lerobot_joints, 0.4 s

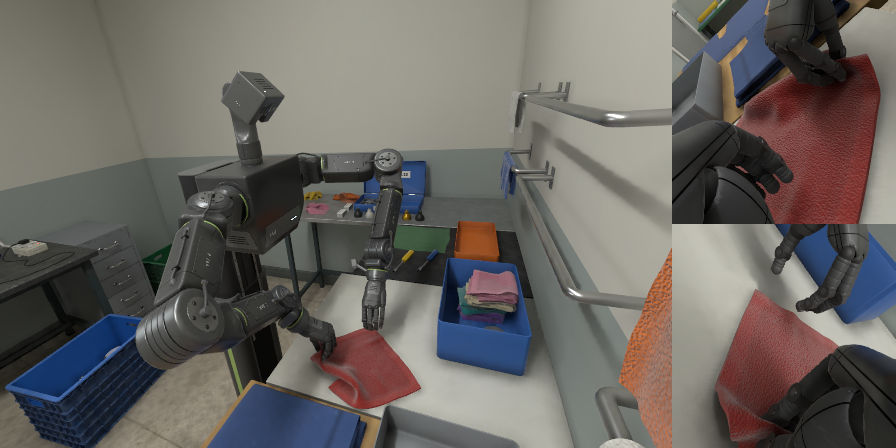R joints 71 60 -133 140 -8 -59 90, 290 -155 827, 0 0 -100, 88 47 0, 3, tips 14 28 106, 21 41 105, 4 45 106, -11 39 103, -23 40 92. L joints 94 18 -134 107 59 -11 24, 385 -33 850, 0 -2 -100, -7 100 -2, 44, tips 12 -11 105, 18 -67 105, 3 -68 105, -10 -68 102, -23 -70 92. Torso joints 763. Base. Camera 618 -715 1447, -38 84 -38, 92 38 -9
{"right_j1.pos": 70.9, "right_j2.pos": 59.7, "right_j3.pos": -133.0, "right_j4.pos": 140.3, "right_j5.pos": -8.3, "right_j6.pos": -58.8, "right_j7.pos": 90.3, "right_grip.pos": 3, "right_thumb_x.pos": 13.6, "right_thumb_y.pos": 28.0, "right_thumb_z.pos": 105.9, "right_index_x.pos": 20.8, "right_index_y.pos": 41.4, "right_index_z.pos": 105.3, "right_middle_x.pos": 4.2, "right_middle_y.pos": 45.2, "right_middle_z.pos": 106.1, "right_ring_x.pos": -10.7, "right_ring_y.pos": 38.7, "right_ring_z.pos": 102.7, "right_little_x.pos": -23.0, "right_little_y.pos": 39.6, "right_little_z.pos": 91.7, "left_j1.pos": 93.7, "left_j2.pos": 17.9, "left_j3.pos": -133.6, "left_j4.pos": 107.5, "left_j5.pos": 59.3, "left_j6.pos": -11.4, "left_j7.pos": 24.5, "left_grip.pos": 54, "left_thumb_x.pos": 12.3, "left_thumb_y.pos": -11.4, "left_thumb_z.pos": 104.5, "left_index_x.pos": 17.7, "left_index_y.pos": -67.1, "left_index_z.pos": 105.0, "left_middle_x.pos": 3.0, "left_middle_y.pos": -68.1, "left_middle_z.pos": 104.8, "left_ring_x.pos": -10.3, "left_ring_y.pos": -67.9, "left_ring_z.pos": 102.0, "left_little_x.pos": -23.2, "left_little_y.pos": -69.5, "left_little_z.pos": 91.7, "t1.pos": 762.9, "forward.pos": 0.0, "left.pos": 0.0, "turn_left.pos": 0.0}

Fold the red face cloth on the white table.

{"right_j1.pos": 71.8, "right_j2.pos": 60.2, "right_j3.pos": -133.0, "right_j4.pos": 141.3, "right_j5.pos": -7.5, "right_j6.pos": -59.1, "right_j7.pos": 89.7, "right_grip.pos": 0, "right_thumb_x.pos": 15.1, "right_thumb_y.pos": 54.0, "right_thumb_z.pos": 95.9, "right_index_x.pos": 16.1, "right_index_y.pos": 30.3, "right_index_z.pos": 100.1, "right_middle_x.pos": 4.2, "right_middle_y.pos": 37.9, "right_middle_z.pos": 102.4, "right_ring_x.pos": -10.6, "right_ring_y.pos": 38.1, "right_ring_z.pos": 102.4, "right_little_x.pos": -23.0, "right_little_y.pos": 39.5, "right_little_z.pos": 91.7, "left_j1.pos": 93.5, "left_j2.pos": 13.3, "left_j3.pos": -136.0, "left_j4.pos": 104.7, "left_j5.pos": 60.8, "left_j6.pos": -8.2, "left_j7.pos": 23.0, "left_grip.pos": 55, "left_thumb_x.pos": 12.5, "left_thumb_y.pos": -10.5, "left_thumb_z.pos": 104.5, "left_index_x.pos": 17.7, "left_index_y.pos": -67.2, "left_index_z.pos": 105.0, "left_middle_x.pos": 3.1, "left_middle_y.pos": -68.1, "left_middle_z.pos": 104.7, "left_ring_x.pos": -10.3, "left_ring_y.pos": -68.5, "left_ring_z.pos": 102.0, "left_little_x.pos": -23.2, "left_little_y.pos": -70.1, "left_little_z.pos": 91.7, "t1.pos": 757.6, "forward.pos": -0.1, "left.pos": 0.0, "turn_left.pos": 0.0}
